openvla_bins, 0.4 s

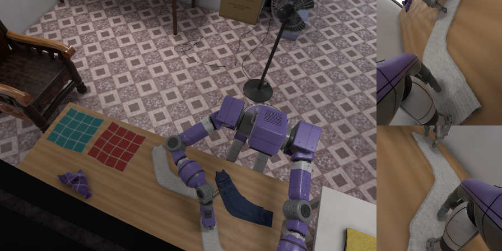R 107 494 1294, -2 51 86, 14 85 -51, 25, tips 15 19 124, 15 74 125, 6 44 74, -10 40 66. L 269 706 1167, -13 70 70, 88 40 -24, 24, tips 15 -20 125, 15 -74 126, 6 -43 74, -10 -40 66. Base. Camera 2184, 1 -52 -86

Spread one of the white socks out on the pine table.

128 128 128 128 128 128 66 128 128 128 128 128 128 128 128 128 128 128 128 135 125 123 114 119 131 64 128 128 128 128 128 128 128 128 128 128 128 128 128 128 128
